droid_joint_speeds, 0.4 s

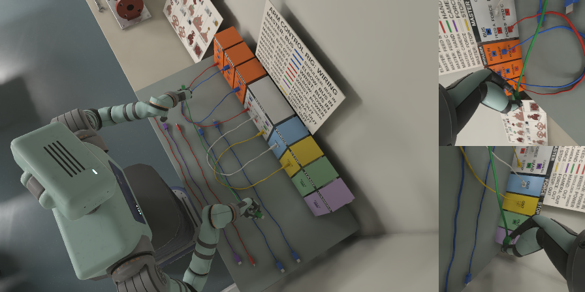R joints 5 22 -30 127 5 -95 16, 414 -223 957, 39 -65 -65, 85 52 -1, 5, tips 12 27 105, 13 52 107, 6 37 56. L joints -3 33 -11 125 13 -86 15, 412 374 956, 25 72 -65, -94 33 1, 6, tips 12 -26 104, 13 -52 106, 6 -37 55. Torso joints 345. Base. Camera 235 -243 2058, 16 28 -95, 87 -49 1

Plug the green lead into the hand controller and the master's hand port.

[0.26, 0.23, 0.37, -0.09, 1.10, -0.07, -0.49, 1.00, 0.000, 0.000, 0.000, 0.002, -0.004, -0.004, 0.000, 0.000, 0.000, 0.34, 0.00, -0.17, -0.02, 0.53, -0.14, -0.33, 1.00, 0.002, 0.000, 0.000, 0.000, 0.000, 0.000, 0.000, 0.000, 0.000, 0.000, 0.000, 0.000, 0.000]
